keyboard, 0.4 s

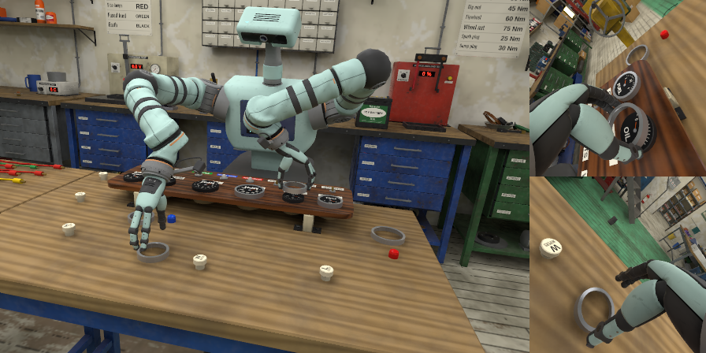R -209 343 646, 0 100 0, -21 0 -98, 79, tips 13 -6 104, 20 85 106, 5 85 105. L 95 294 861, 0 100 0, -99 0 -13, 57, tips 12 -5 104, 20 -75 105, 5 -75 105. Base. Camera 390, 2 30 95, 100 -6 0

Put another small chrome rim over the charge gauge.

R> f28 k1 x1 L> a1 f20 s1 x14
